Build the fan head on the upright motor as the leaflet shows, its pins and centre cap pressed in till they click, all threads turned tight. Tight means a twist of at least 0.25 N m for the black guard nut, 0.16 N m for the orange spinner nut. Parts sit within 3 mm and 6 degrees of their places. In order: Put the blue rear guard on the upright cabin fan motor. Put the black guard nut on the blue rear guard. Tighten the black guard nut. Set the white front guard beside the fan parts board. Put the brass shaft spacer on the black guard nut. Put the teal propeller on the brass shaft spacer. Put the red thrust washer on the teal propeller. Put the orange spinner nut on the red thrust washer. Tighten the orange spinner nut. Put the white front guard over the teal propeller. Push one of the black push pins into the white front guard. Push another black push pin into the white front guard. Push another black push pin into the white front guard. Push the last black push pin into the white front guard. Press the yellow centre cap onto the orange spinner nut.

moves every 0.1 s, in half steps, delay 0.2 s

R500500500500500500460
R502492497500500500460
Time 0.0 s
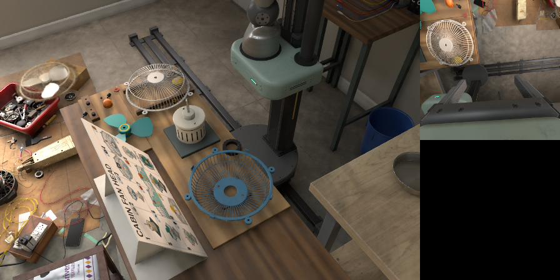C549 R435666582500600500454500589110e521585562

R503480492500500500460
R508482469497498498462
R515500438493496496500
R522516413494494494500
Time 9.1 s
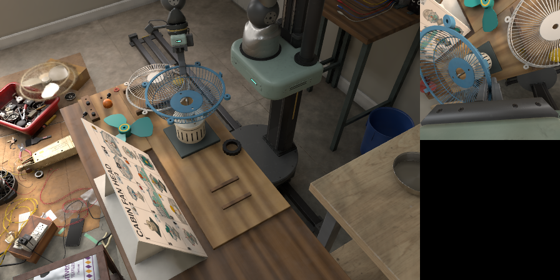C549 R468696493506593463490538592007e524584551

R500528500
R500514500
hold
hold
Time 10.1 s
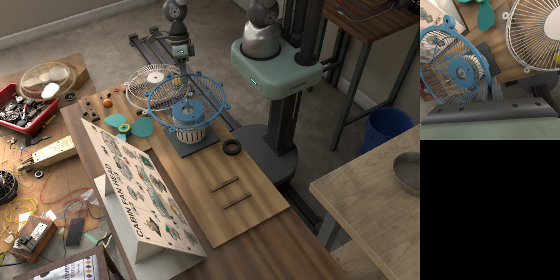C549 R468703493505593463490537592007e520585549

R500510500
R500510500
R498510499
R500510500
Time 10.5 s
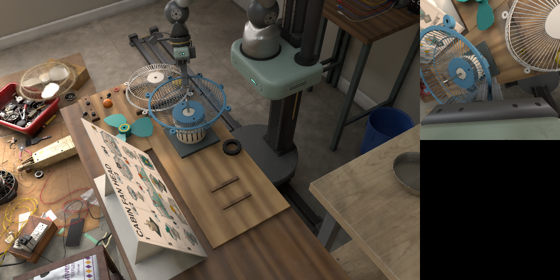C549 R468705493504593462490538592007e519585549

R500510500
R500510500
R500508500
R500506500
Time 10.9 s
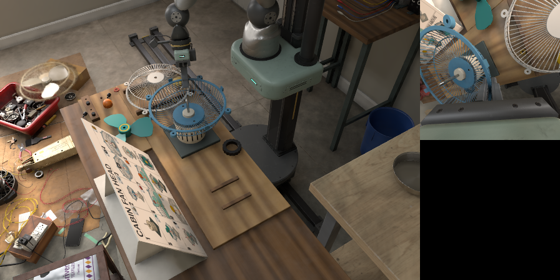C549 R468707492504593462490538592007e517586548

R500504500
hold
hold
hold
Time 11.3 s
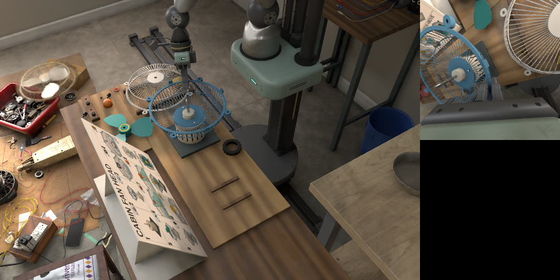C549 R468709493504592462490538592007e515586547

hold
R501500498500500500523
hold
R500500500
hold
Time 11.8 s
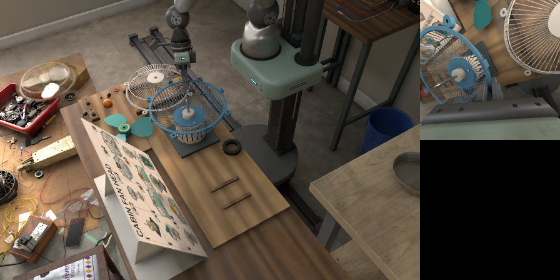C549 R468709492504593462490538592030e515586547

hold
hold
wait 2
R498482506500502500540
R498462513500502500540
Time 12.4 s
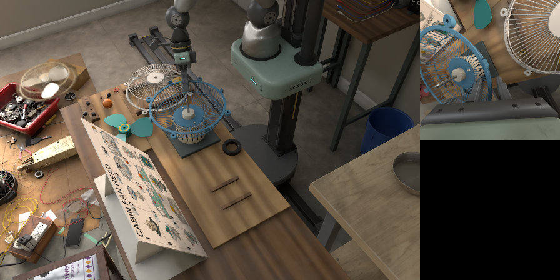C549 R468709492504592462490538592030e515586547

R499448516500500500540
R501442513500500500516
R512444496506506502500
R528456476512512503500
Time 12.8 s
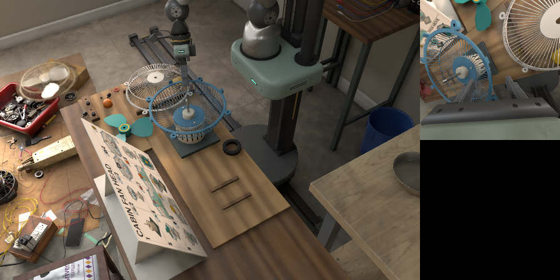C549 R468701495504592462491538592079e524584552

R544478452517518507500
R556496441521522509500
R562502436522526510500
R562502436522528510500
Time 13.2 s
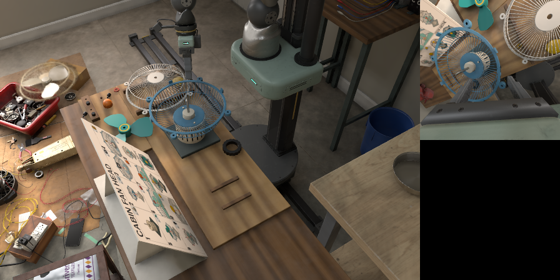C549 R474693490498595470498530595078e532583553

R561504437521528512500
R559504436522528514500
R561504437522528514500
R561504437519528515500
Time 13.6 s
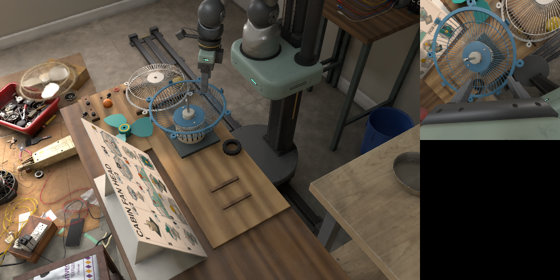C549 R489694475484598490517513598078e530584545

R557512440516526516500
R552522443513522513500
R544540445509516511500
R537556452506510509500
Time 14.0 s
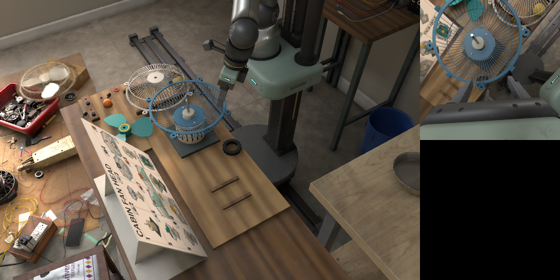C549 R502696461473596508535502594078e524589529

R528572458
R519584464500502500500
R508588474e479544433
R499586483500500500500e480542443
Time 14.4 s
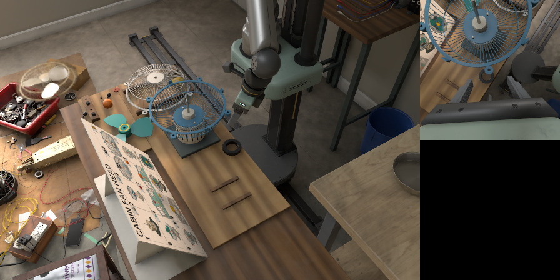C549 R510709451468594514541500591078e521598511

R492572494
R488560499
R489542502
R492528504
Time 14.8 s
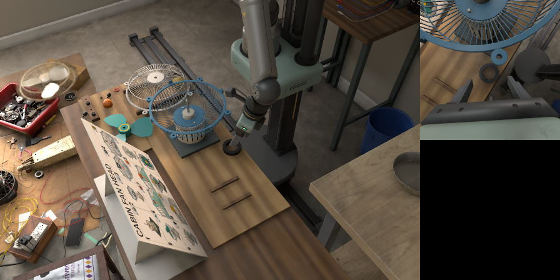C549 R509726448468594514541500591078e518606500

R496514502
hold
hold
hold
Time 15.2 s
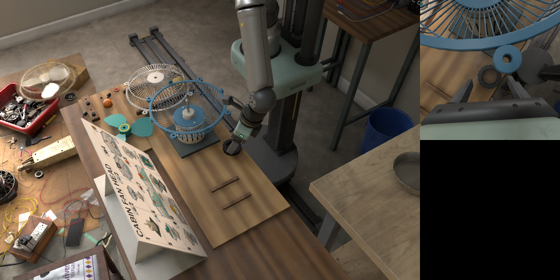C549 R508732448469594514541500591078e518608498

hold
R496512502
R491524503
R491526503
R492522504
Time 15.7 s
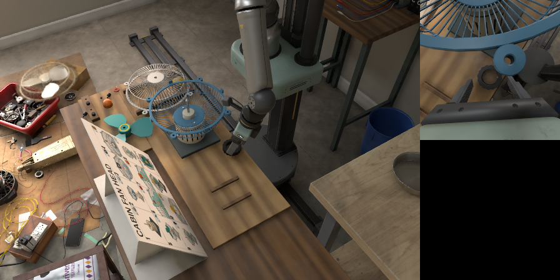C549 R507734449469594514541500591078e517609497

R493518503
R494514501
hold
hold
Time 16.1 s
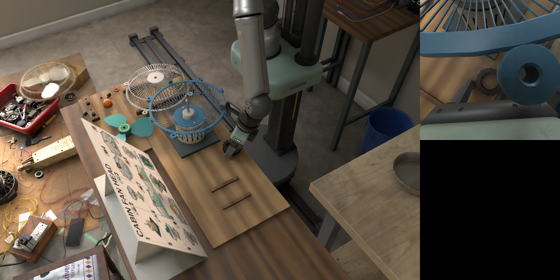C549 R505738449469594514541500591078e517611495

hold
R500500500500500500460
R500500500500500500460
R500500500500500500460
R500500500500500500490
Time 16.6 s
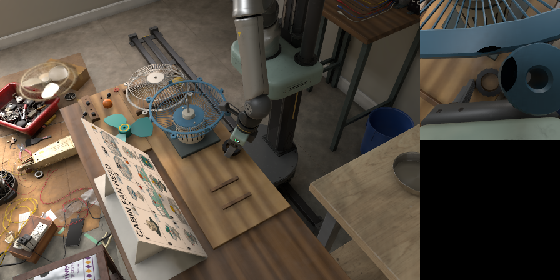C549 R505739449469594514541500591060e517611495

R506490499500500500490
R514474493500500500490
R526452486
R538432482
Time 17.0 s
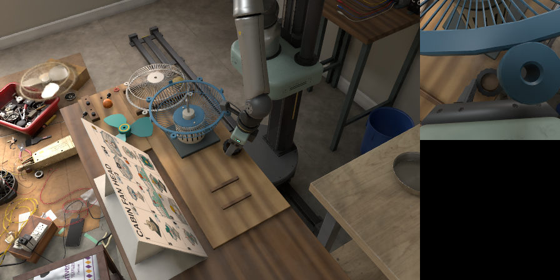C549 R507736449469594514541500591059e517610496

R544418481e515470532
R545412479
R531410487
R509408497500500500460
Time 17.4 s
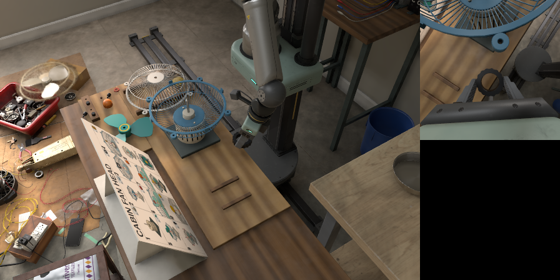C549 R515719445469594514541500591050e521603503

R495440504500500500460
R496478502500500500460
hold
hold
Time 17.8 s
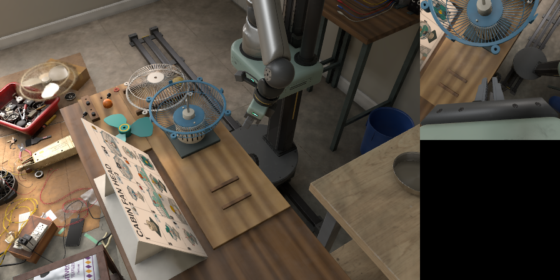C549 R517706445469594513541501591000e523598509

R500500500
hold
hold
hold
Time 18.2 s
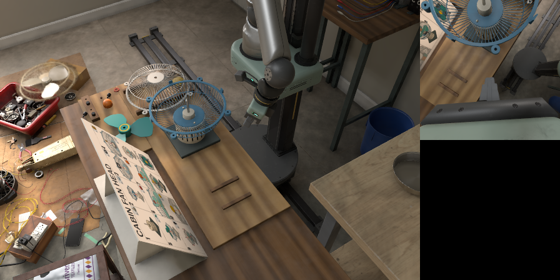C549 R517706444468594514541500591000e523598509

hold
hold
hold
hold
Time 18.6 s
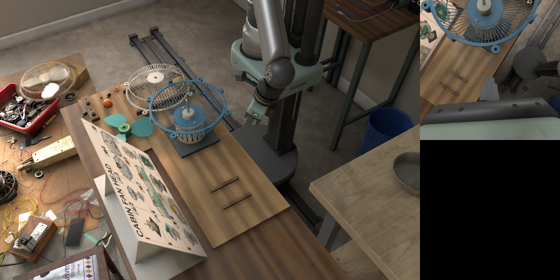C549 R517706444468594514541501591000e523598509

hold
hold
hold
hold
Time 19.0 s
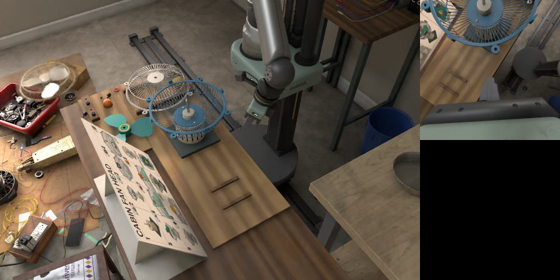C549 R517706444468594514541500591000e523598509

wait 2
B500500504
B500500511
B500500519
B500500527
